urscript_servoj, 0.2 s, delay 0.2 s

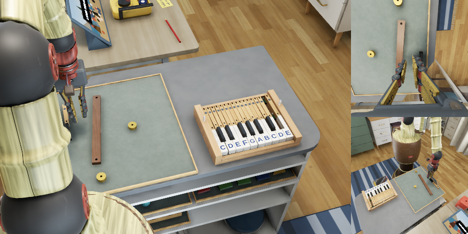R joints -11 23 40 90 -1 28 -4, 552 102 830, -1 -1 -100, -28 96 -1, 17. Torso joints 252. Base. Camera -278 -196 1754, 66 1 -75, 2 -100 1
servoj([-0.1957, 0.4035, 0.6930, 1.5729, -0.0177, 0.4842, -0.0746])
rq_move(223)
set_torso([0.252])
set_base([0.000, 0.000, 0.0000])

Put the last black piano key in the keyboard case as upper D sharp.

servoj([-0.2655, 0.4887, 0.7131, 1.5166, 0.0103, 0.4250, -0.0300])
